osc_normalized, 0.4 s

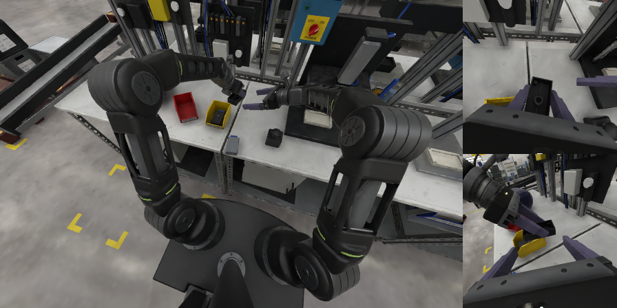R 634 101 184, 28 81 -51, 95 -32 1, 110. L 676 182 167, 58 -19 -79, -30 -96 1, 49. Camera 38 21 687, 48 15 -86, 30 -95 0

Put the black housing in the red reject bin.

[-0.503, -0.141, -0.266, -0.125, 0.021, 0.378, -1.00, -0.121, 0.527, -0.079, 0.000, -0.001, 0.423, 0.21]
